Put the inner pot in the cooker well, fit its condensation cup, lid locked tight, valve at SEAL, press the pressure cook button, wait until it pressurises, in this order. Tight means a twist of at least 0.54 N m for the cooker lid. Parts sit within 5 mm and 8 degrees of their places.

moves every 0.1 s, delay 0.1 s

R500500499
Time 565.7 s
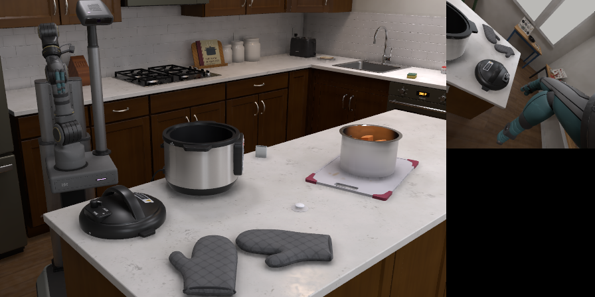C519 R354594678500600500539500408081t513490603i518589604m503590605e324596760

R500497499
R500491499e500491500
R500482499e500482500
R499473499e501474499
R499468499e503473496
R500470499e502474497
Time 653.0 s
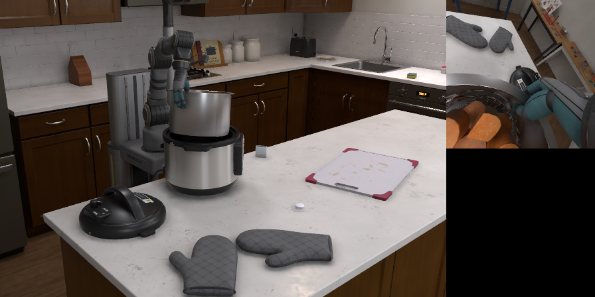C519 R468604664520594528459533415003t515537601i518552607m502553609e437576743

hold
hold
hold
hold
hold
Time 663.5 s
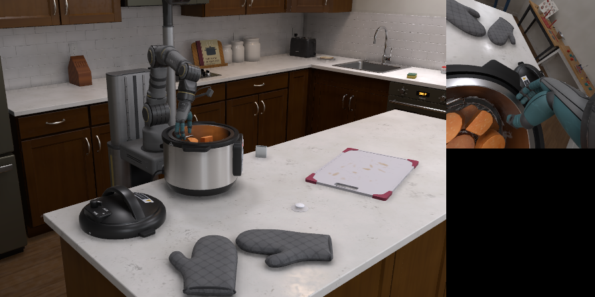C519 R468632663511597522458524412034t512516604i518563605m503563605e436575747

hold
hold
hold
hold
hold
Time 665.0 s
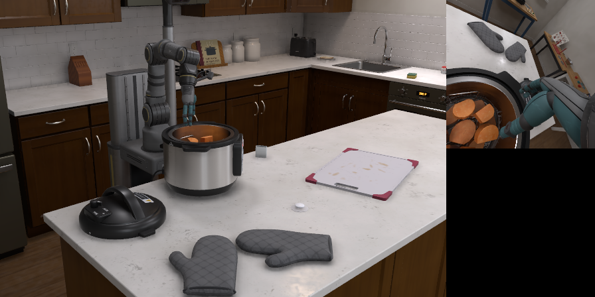C519 R472618668505598517490517402074t512496605i518583606m503582605e432574753

R509489513495477499500
R509490513495477500500
R509489514495477499500
R510489514495477499500
R510489513495477499500
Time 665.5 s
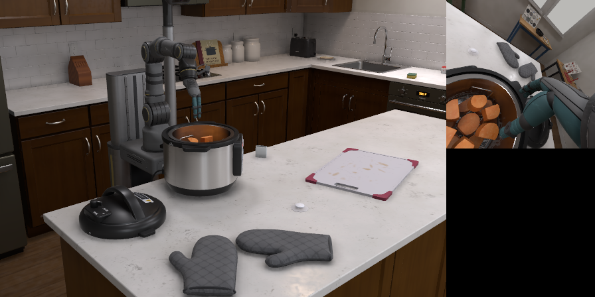C519 R476613674501600510525509404075t512495605i518583606m503583605e427573760

R510490513495477499500
R509489513495477499500
R509489514495477499500
R509490513495478500500
R506493509497484500500
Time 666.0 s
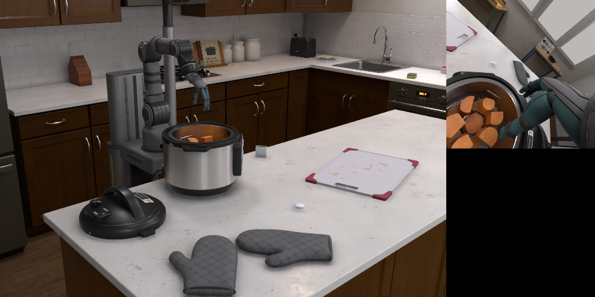C519 R480609680500600502556502417075t512495605i518583606m503583605e423573765

hold
R501499500
hold
hold
hold
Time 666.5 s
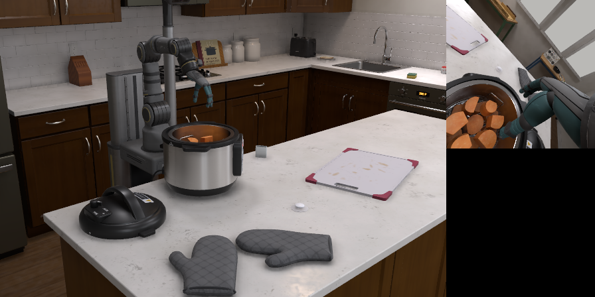C519 R482607682500600500565500424075t512495605i518583606m503583605e422574766

R496503494498507500500
R492507490496515500500
R489510486495521499500
R488511486494522499500
R488511485494522500500
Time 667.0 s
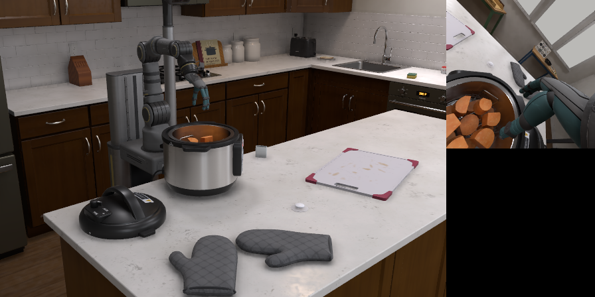C519 R479610679500600496551497414075t512496605i518583606m503583605e422574767

R488511486494522500500
R489511485494522500500
R489511485494522500500
R489511485494522500500
R488511485494523500500
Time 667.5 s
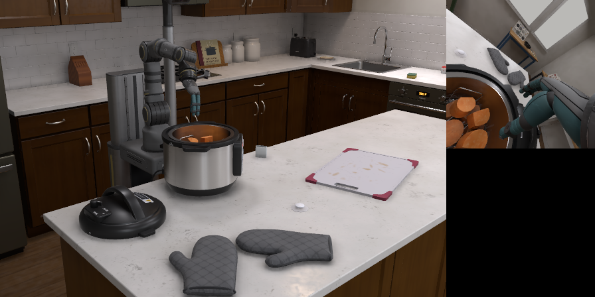C519 R474614672497599488521488403075t512496605i518583606m503583605e424574769

R488511486494523500500
R488511486494523500500
R489511485494522500500
R489510485494522499500
R489511485494522499500
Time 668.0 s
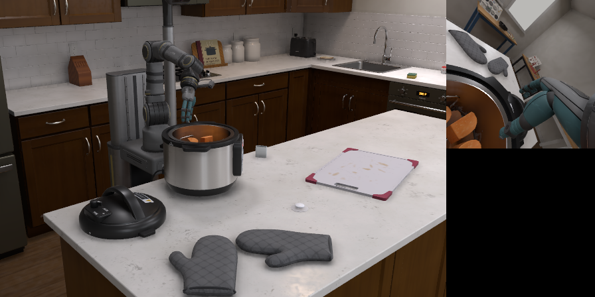C519 R469619666492598481487480403075t512496605i518583606m503583605e428573766

R488511485494522500500
R489511485494522500500
R489511485494522500500
R490512486495521500500
R490514487495518500500
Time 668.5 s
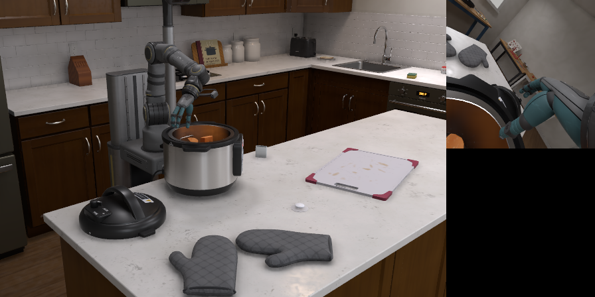C519 R464624660486596476457472414075t512496605i518583606m503583605e432573758

R493518490497512500500
R495523493
R497526496
R497525496
R497518496
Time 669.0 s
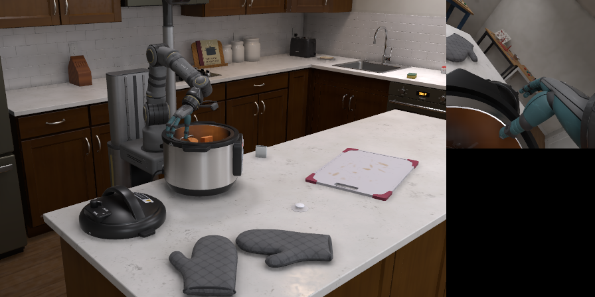C519 R461633657482595475445469422075t512496605i518583606m503583605e435574750

R496511494
R496504493
R495501493
R495500493
R495500493t501502500
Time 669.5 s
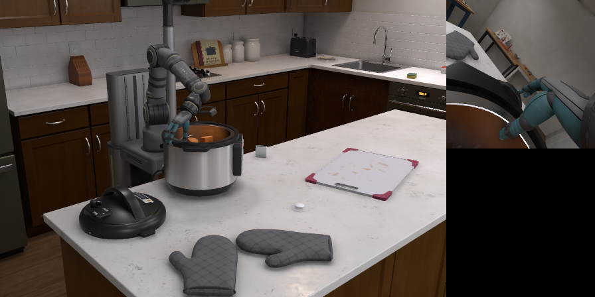C519 R460636654482595475446469422077t512493604i518583606m503583605e435575748

R496500494
Rt501507502
Rt501509502
R498500497t501511503
Rt501512503
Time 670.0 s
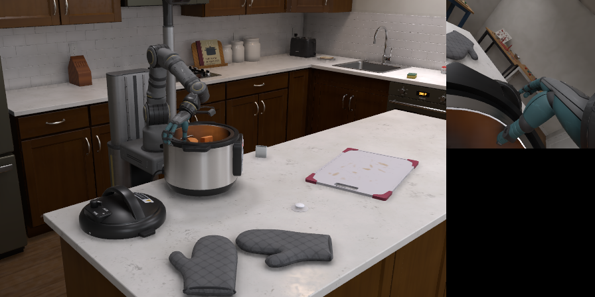C519 R459636653483595475445469422081t513489603i518583606m503583605e435575747

Rt501514503
Rt501515503
Rt501516503
R497500495t501517503
R495500494t501517503
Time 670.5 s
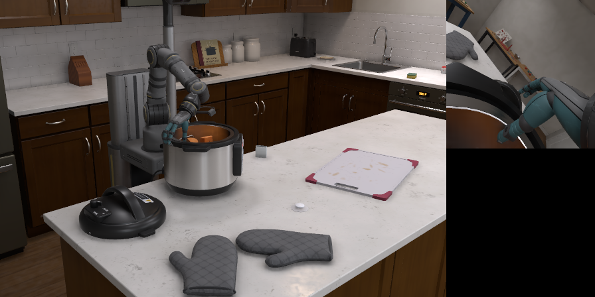C519 R459636653483595475446470422079t513491603i518583606m503583605e435575747

R494500492t501517503
R494500492t501517502
hold
hold
Rt500515502
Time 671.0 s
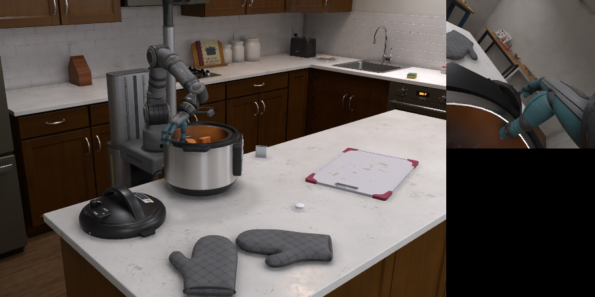C519 R458637652483595475446470422075t513495604i518583606m503583605e435575746

hold
Rt500516502
hold
R498498497
R502492503
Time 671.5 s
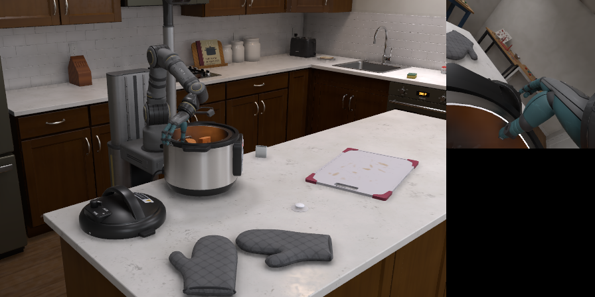C519 R458637652483595475446470422076t513495604i518583606m503583605e435575746

R507483511
R513471519501500499500
R519466526504500497500
R526472535508500494500t500497500
R532484543512500491500t500489499
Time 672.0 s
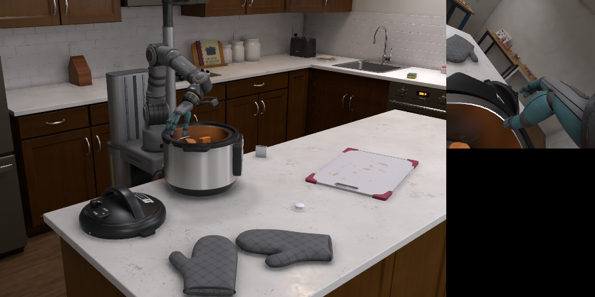C519 R463627659484596477445472421061t513509606i518583606m503583605e434574751

R536493548515500489500t500487499
R536497550517500489500
R537498550517500488500t500495499
R537498550517500488500
R537498550517500488500
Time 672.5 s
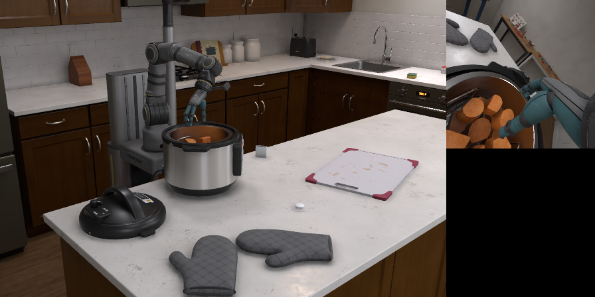C519 R478624680500600498443499418074t513496605i518583606m503583605e433574757

R536498550517500489500
R535500548517500489500
R533502544516500489500
R524509532
R515516520506500496500
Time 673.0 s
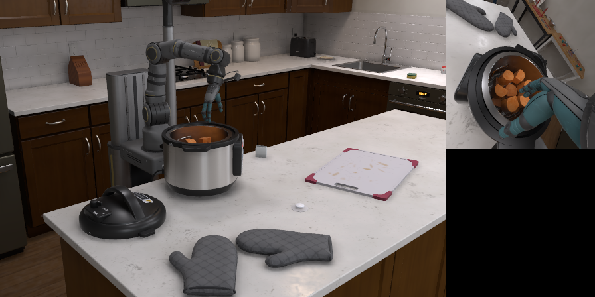C519 R493624702516596522445527421075t513495605i518583606m503583605e433573758

R508522511
R506524507
R505525506
R504523505
R503516503
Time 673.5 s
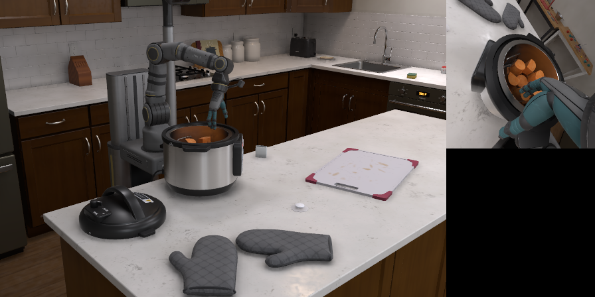C519 R497634707518595525445531422075t513495605i518583606m503583605e434574758

hold
hold
hold
hold
R501500501
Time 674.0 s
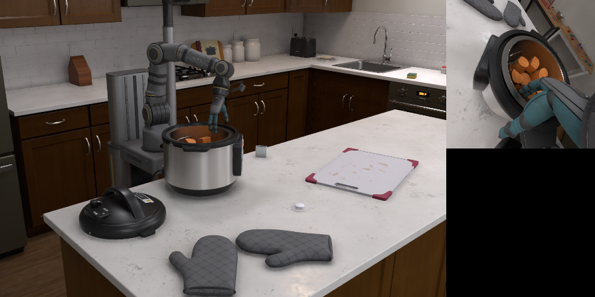C519 R498637708518595525445531422075t513495605i518583606m503583605e435574758

R503500504
R504500506
R504500506
R504500505
R504500505
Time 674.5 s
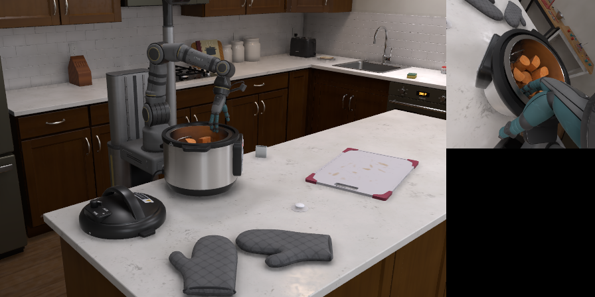C519 R499637710518595525445531422075t513495605i518583606m503583605e435574758

hold
hold
Rm501497501
R502500501i500496501m501496501
Ri500495501m501495501
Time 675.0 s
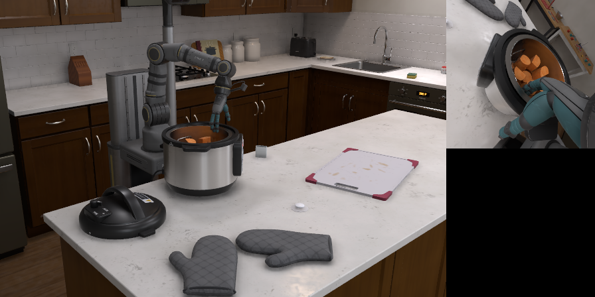C519 R500637711518595525445530422078t513495605i518586605m503586605e435574758

hold
Ri500494501m500494501
Ri500494501m500493500
Ri500493501
Rm500492500
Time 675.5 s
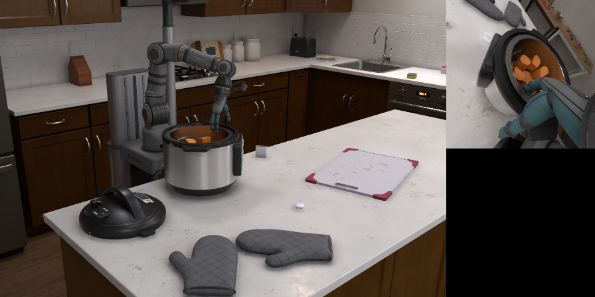C519 R500637711517595525445530422077t513496605i518585605m503585605e435574757

R503500503
R504500505i500493502
Rm500493501
Rm500492501
hold
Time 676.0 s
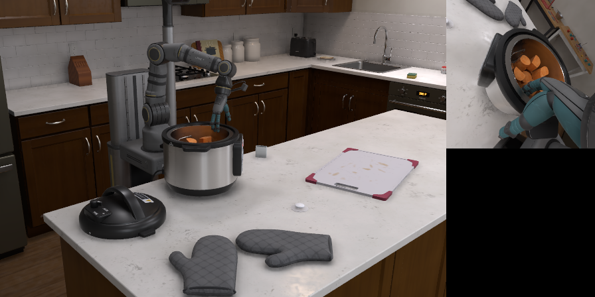C519 R500637712518595525445530422076t513496605i518584605m503584605e435574757

hold
R501499501i499493501
R499498499
R496495495
R494491491
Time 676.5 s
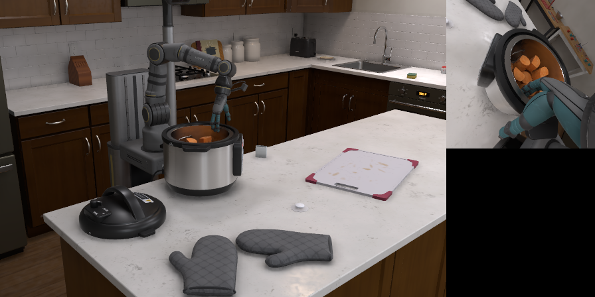C519 R500637711517595525445530422074t513495605i517582606m503582606e435574758

R494480491i500496500
R496468493i500499500m500499500
R497459496i501505500m500504500
R498458497i501506500m500506500
R498471498i500504499
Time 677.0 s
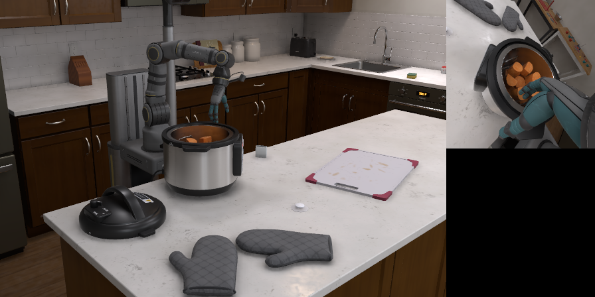C519 R498625709518595525445531422072t513495605i518580606m503579606e434574758

R499485498
hold
hold
hold
R506499505500493496500
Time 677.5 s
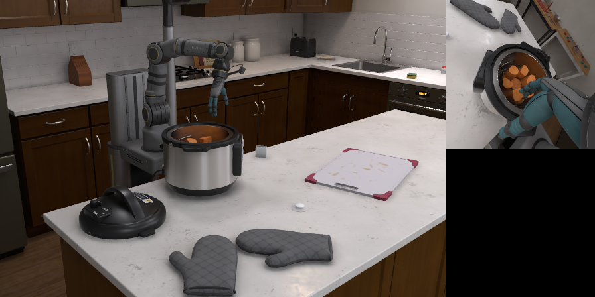C519 R498620709518595525445531422075t513495605i517583605m503583606e434574758

R513498511500486493500
R517498517499480490500
R518498518499478490500
R518498517499478489500
R519497517500478489500
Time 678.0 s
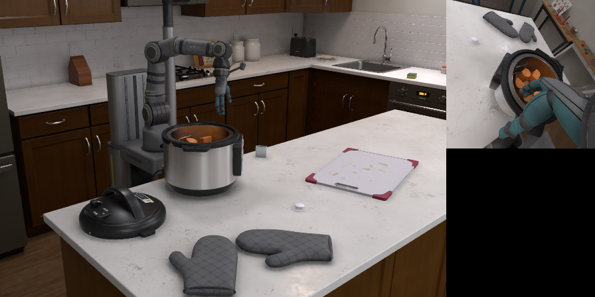C519 R504619714522593529468535412075t513495605i517583605m503583606e431573762

R519498517500479489500
R519498517500479489500
R518498517500479489500
R518498517500478489500
R519498517500478489500
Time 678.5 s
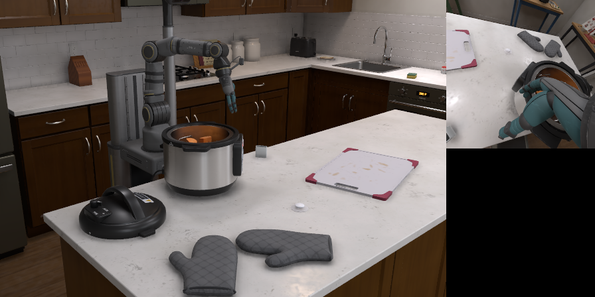C519 R512618723526589536503537407075t513495605i517583605m503583606e428573767

R519500517500478489500
R520503517500478489500
R520507517500479489500
R520513517500479489500
R520518516500479489500
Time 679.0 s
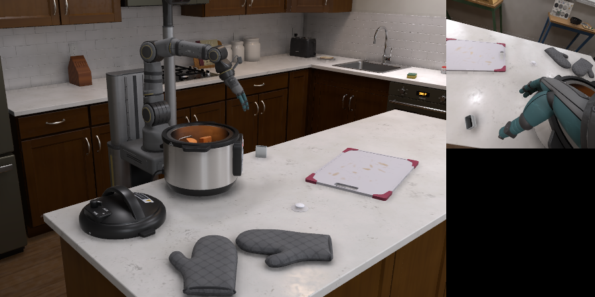C519 R521619731527585545539533414075t513495605i517583605m503583606e426574768

R521522517499478489500
R521525517499478489500
R522527517499478489500
R521528517500479489500
R522528517500479489500
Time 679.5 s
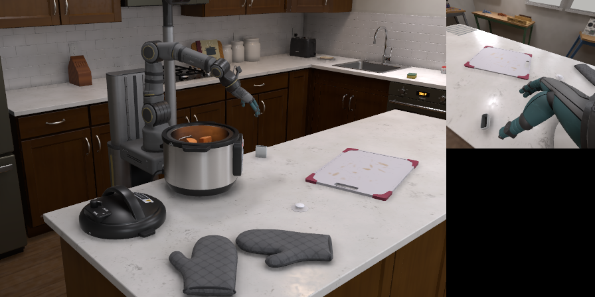C519 R530629739524582552569523432075t513495605i517583605m503583606e428573764

R521528517500479489500
R521529517500478489500
R520531517499478489500
R517538515499480489500
R514546513499482490500
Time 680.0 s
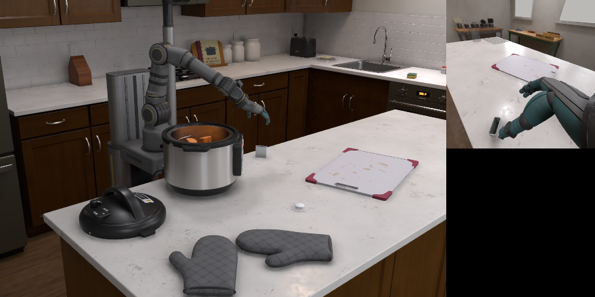C519 R539642747519578559590511458075t513495605i517583605m503583606e437574757

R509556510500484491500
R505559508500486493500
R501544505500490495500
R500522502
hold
